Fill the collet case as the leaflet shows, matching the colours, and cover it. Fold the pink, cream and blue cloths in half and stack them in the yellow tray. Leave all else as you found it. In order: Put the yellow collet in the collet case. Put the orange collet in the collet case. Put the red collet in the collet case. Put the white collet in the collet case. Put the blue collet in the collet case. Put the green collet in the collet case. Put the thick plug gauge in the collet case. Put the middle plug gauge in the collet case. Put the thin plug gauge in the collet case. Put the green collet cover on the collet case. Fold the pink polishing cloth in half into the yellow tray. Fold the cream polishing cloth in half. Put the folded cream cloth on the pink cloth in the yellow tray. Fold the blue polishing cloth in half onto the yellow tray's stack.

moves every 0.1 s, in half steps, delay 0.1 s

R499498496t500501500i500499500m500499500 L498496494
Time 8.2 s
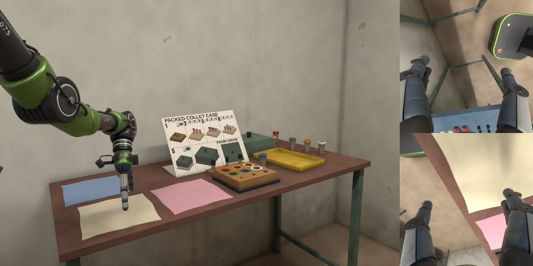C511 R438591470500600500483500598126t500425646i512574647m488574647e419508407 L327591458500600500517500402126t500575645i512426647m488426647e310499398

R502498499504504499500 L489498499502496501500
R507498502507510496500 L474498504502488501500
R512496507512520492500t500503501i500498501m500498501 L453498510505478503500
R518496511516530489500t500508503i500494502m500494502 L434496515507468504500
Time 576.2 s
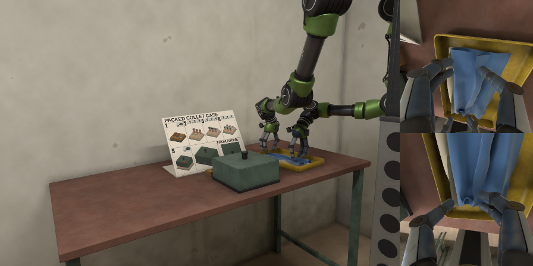C511 R616601596487599493582515556040t500471645i512528647m488528647e704536556 L591601636488599493583514553044t500531645i512470647m488470647e598524548

R506520505505500490500t500505500i500494500m500494500 L511520503507500490500t500495500i500505500m500505500
R503522503506500492500t500506500i500495500m500492500 L507520502t500495500i500505500m500505500
R502522501505500494500i500497501m500497501 L504520501505500494500t500498500i500502500m500502500
R502520499t500504500i500495500m500496500 L502520499t500492498i500506499m500506499
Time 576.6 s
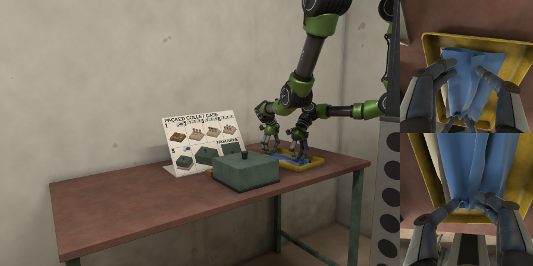C511 R617604597493600496582508556026t500478645i512521647m488521646e703536558 L593605637493600497584508554032t500525645i512476647m488476647e597524548

R502518499t500503499i500497499m500498499 L502516499t500498500i500502500m500502500
R500514500t500509498i500492498m500493498 L501512498t500492497i500507498m500507498
R501510498t500501500i500499500m500499500 L499508498t500502501i500500501m500499500
R501506498t500506499i500495499m500495499
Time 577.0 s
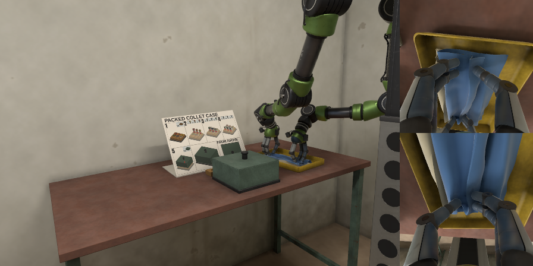C511 R617608597495600497582506556017t500483644i512517646m488517646e702536558 L593608637495600497584506554022t500520644i512480646m488480646e597523548

Rt500497502i500502501m500501501 Lm500497501
Rt500502500i500498500m500499500 Li500499500
Rt500505498i500495499m500496499
Rt500506498i500495499
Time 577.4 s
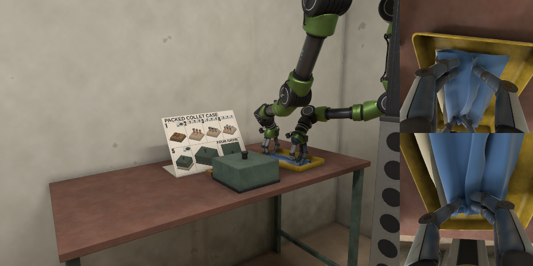C511 R617609597495600497582506556012t500485645i512515646m488515646e702536558 L593609637495600497584506554025t500521645i512480647m488479646e597523549

Rt500502499i500498499m500498499
Rt500499501m500500501
Rt500498502i500501501m500501501 Lt500501501
Rt500497501i500502501m500501501
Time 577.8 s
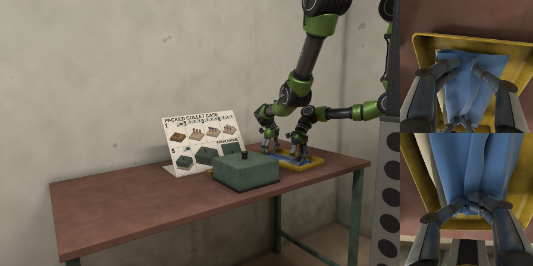C511 R617609597495600497582506556006t500489643i512511645m488512645e702536558 L593609637495600497584506554025t500522645i512479647m488479646e597523549

Rt500499501i500501501
Rt500497501i500502501m500502501 Lt500499500i500502500m500502500
R499500498501500498500i500502501 L504500499t500495498i500504499m500503499
R499500498503500495500t500500501i500500501m500499501 L504500501t500489496i500508498m500507498
R499502498505500494500t500503499i500498499m500498499 L506500500t500485494i500511496m500511496
R499502498505500494500t500509497i500493498m500493498 L507500502t500487495i500510497m500510497
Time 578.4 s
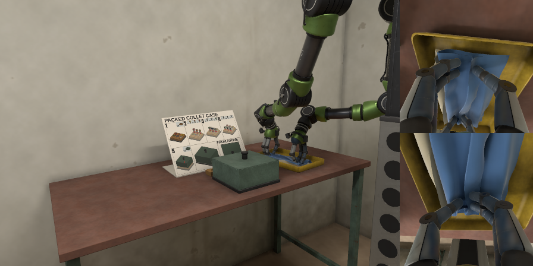C511 R617609597496600498582505557011t500485645i512514647m488514647e702536558 L593609637495600497584506554018t500517644i512483646m488482646e597523549

R499502498503500495500t500514494i500489496m500489496 Li500507498m500507498
Rt500512494i500490496m500490496 L507500502t500495499i500505499m500505499
R501500498501500498500t500509496i500492497m500492497 L506500500499500498500
L506500500i500504499m500504500
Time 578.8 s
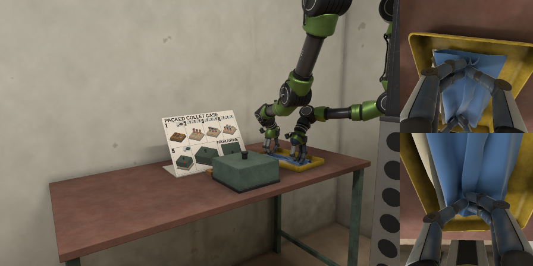C511 R617609597499600500582501557000t500494642i512507645m488507644e702536559 L594609638495600498584506554000t500506640i512492643m488491643e597523550

L506500500t500496499i500505499
L507500502501500498500m500504499
L507500502t500495499i500506499m500505499
L507502502503500497500i500506498
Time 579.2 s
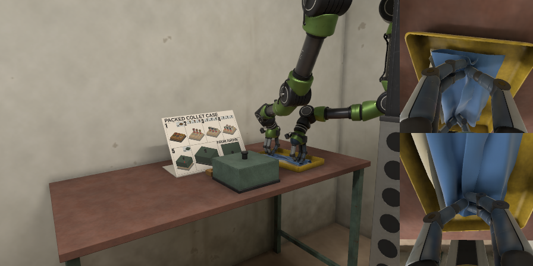C511 R617609597499600500582501557000t500494642i512507645m488507645e702536559 L595609638496600497584505554000t500505641i512492644m488492644e597522550

Ri500493497 Lt500494498
Lt500493497i500507497m500505498
hold
hold
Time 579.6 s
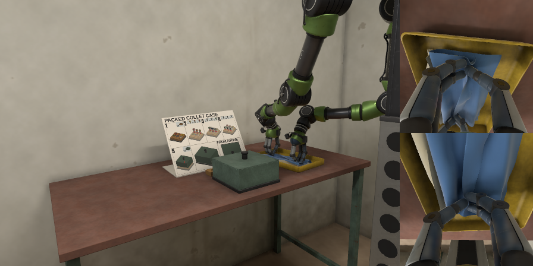C511 R617609597499600500582501557000t500494642i512507645m488507645e702536559 L596609639497600499584503554000t500505642i512492645m488493644e597522550

hold
L501498496
L501494496
L501490498t500497499i500505498m500503499
L502484499499500498500t500506502i500497501m500495501
L502482499501500498500t500514504i500490502m500489503
